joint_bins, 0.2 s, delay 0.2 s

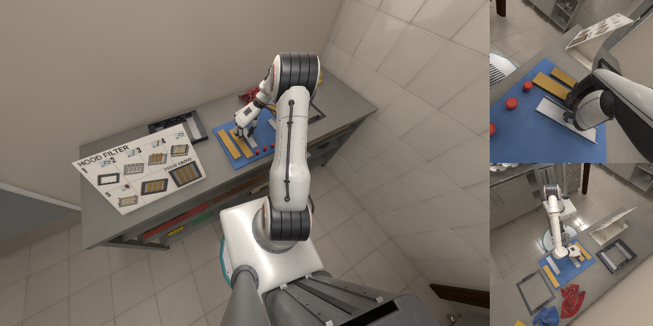R joints 19 44 90 -122 -82 66, 586 -61 893, 1 0 -100, -16 99 0, 12, tips 21 49 176, 34 83 178, 9 83 178, -14 57 94, -30 55 84. Torso joints 591. Base. Camera 6 135 1640, 47 -15 -87, -31 -95 0

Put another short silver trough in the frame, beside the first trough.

128 129 127 128 128 128 23 128 128 128 128 128 128 128 129 129 128 128 128 128 128 128 128 128 128 128
